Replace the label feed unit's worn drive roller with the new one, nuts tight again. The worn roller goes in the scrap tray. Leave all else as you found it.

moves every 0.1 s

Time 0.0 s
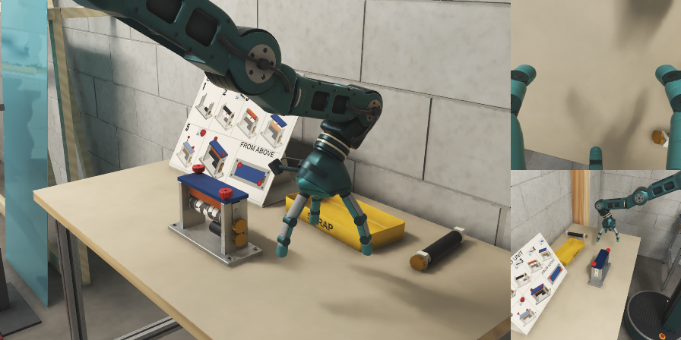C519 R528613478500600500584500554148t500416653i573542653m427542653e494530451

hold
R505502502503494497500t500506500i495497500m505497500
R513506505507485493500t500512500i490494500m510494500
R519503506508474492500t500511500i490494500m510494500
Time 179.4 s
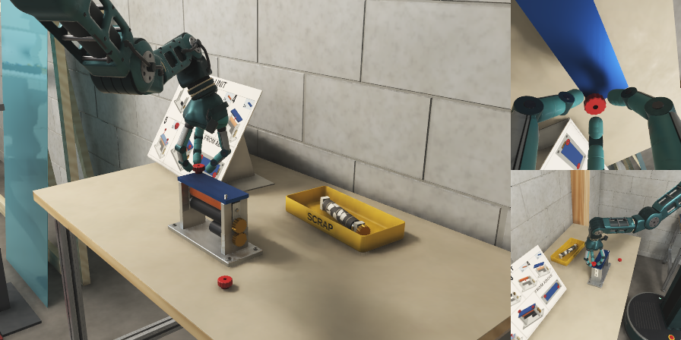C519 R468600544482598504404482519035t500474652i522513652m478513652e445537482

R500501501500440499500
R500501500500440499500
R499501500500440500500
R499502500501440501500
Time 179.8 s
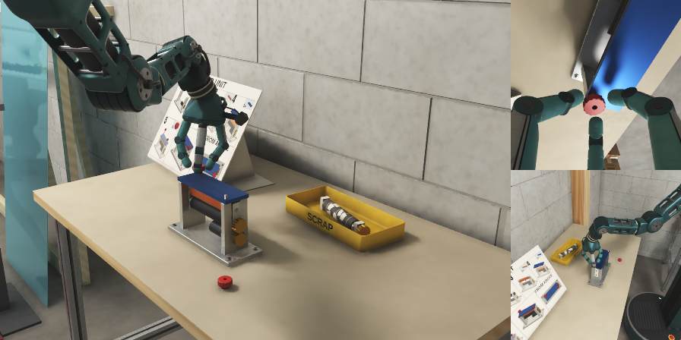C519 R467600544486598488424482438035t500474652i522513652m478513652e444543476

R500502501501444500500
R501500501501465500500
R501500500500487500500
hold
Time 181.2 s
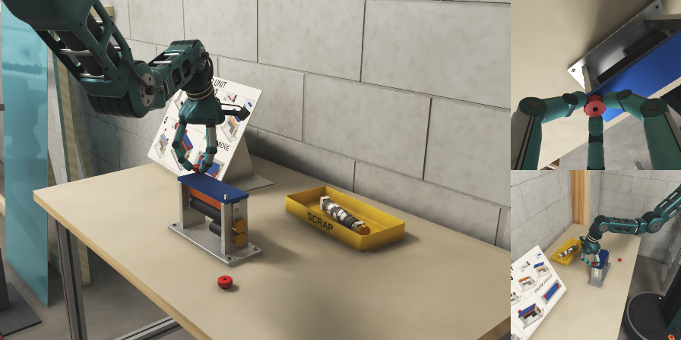C519 R468601544492598484456482412023t500479651i516509651m483510652e446544474

R500499500500513500500
R500499499500528500500t500505499i495497498
R500499499500543500500
R501500499500554500500m507496497
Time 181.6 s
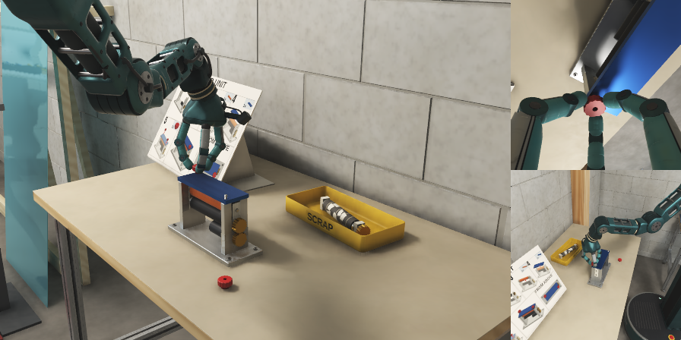C519 R468601544485598490421482442023t500479652i516509651m483510652e445544475

R500500498500559500500t500506497i493496497m508495496
R500499498500560499500t500507497i492495496m509494495
R500500499499560500500m510494495
R500499499499560500500
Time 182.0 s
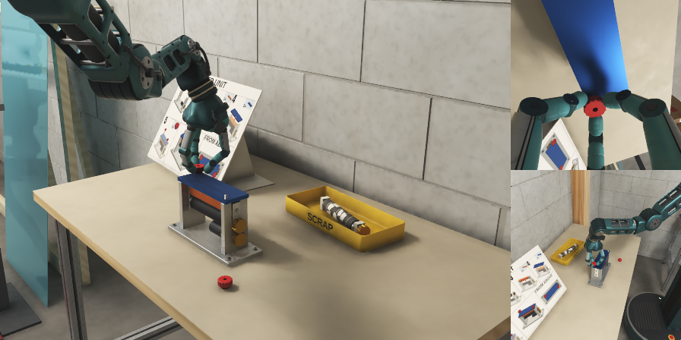C519 R467601544482598504405482524022t500479652i516509651m483510652e445539480

R500499499500560500500
R500499499500560500500m510494495
R500499499500560500500
R500499499499560500500
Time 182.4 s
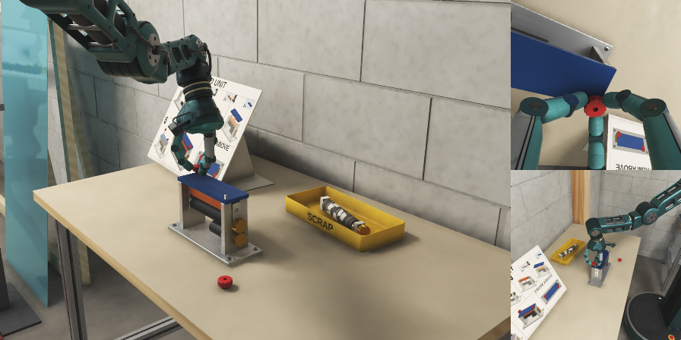C519 R467601544493598516458482589022t500480651i516509651m483510652e447530486

R500499499499560500500
R500499499500560501500
R499499499501560501500
R499499499501560501500
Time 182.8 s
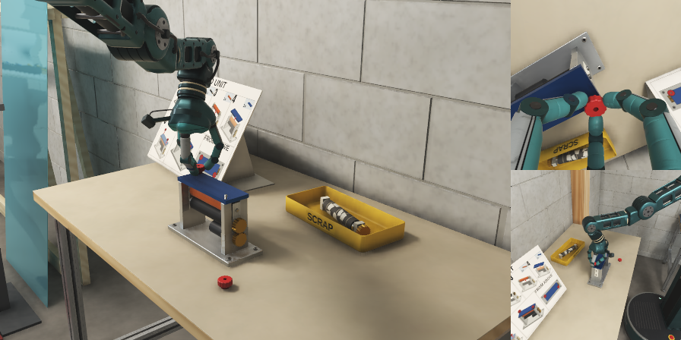C519 R467601544508598516541482589022t500480651i516509651m483510652e451524489

R500499500500561501500
R500499500500561501500
R500499500501561500500
R500499500501561500500
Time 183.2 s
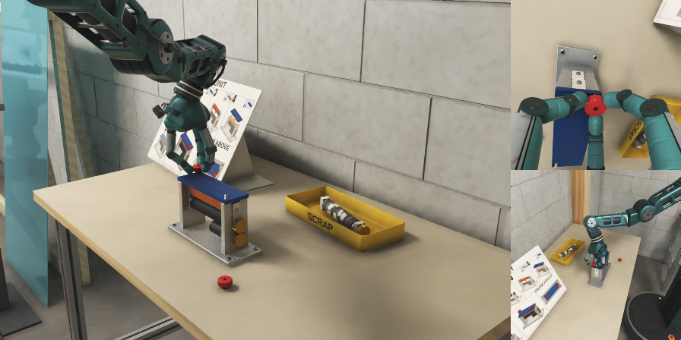C519 R467601544518598503595482525022t500480652i517510652m483510652e452529485

R500499500501560500500
R500499500502560500500
R500499500502561500500
R501499500502561500500
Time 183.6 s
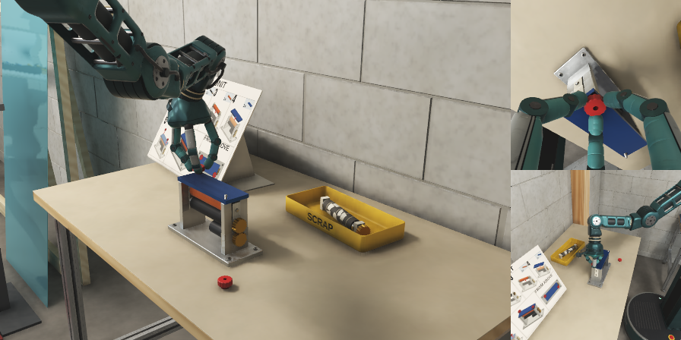C519 R467601544514598488580482443022t500479652i517510652m484509651e451538479

R501499500501561500500
R501499500501561499500t500508497i491494496m508495496
R501499500501560499500
R501499500502556499500
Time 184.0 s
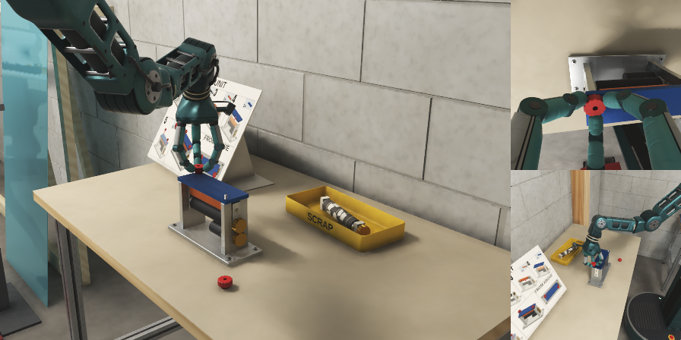C519 R468601544500598481507481402022t500479652i516509652m484509652e448543475

R500499500502536499500
R500499500501514499500
Ri492494496m508494496
Ri492494496m508494496
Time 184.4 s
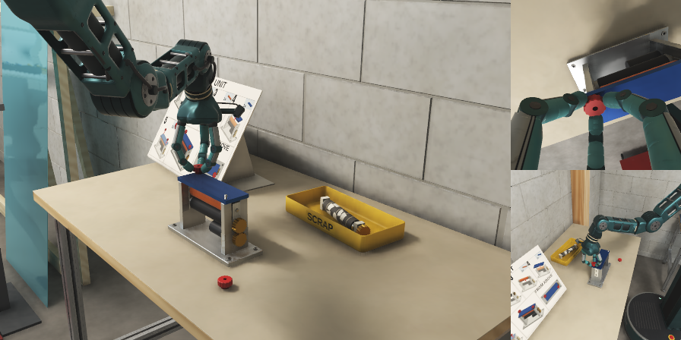C519 R468601544496598482485482403022t500479652i516509652m484509652e447544474

Rt500506498i494496497m506496497
Rt500502499i498498499m502498499
R500498500501498499500t500499500i501500500m499500500
R499498500500487500500t500498500i501501500
R499499500500473500500t500498500i502501500m499501500
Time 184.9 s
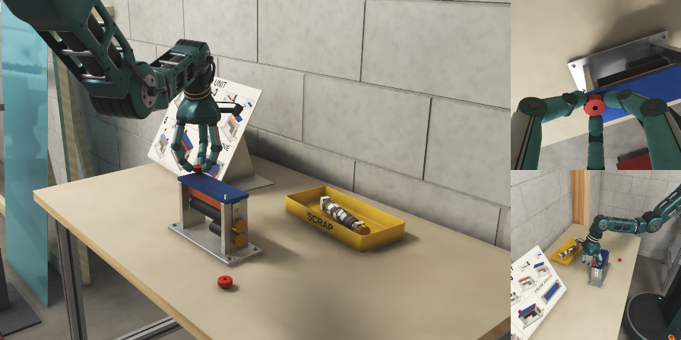C519 R467601544498598483493482402025t500478652i518510652m483510652e447544474

R499499499500458500500t500498500i502501500m498501500
R499499499500448500500t500498500m497502500
R500498500500443500500m498501500
R500498500500442500500t500500499
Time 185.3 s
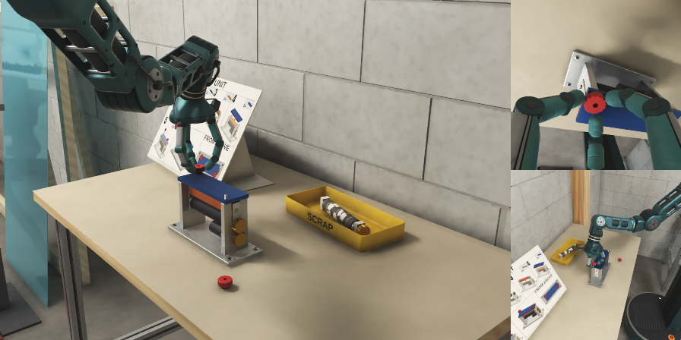C519 R467600543511598486558482421030t500475652i519511652m480511652e449542476

R500499500500442501500t500499500i502501500m498501500
R500500500500442501500
R500500499500442501500i502501500
R500500499500442500500
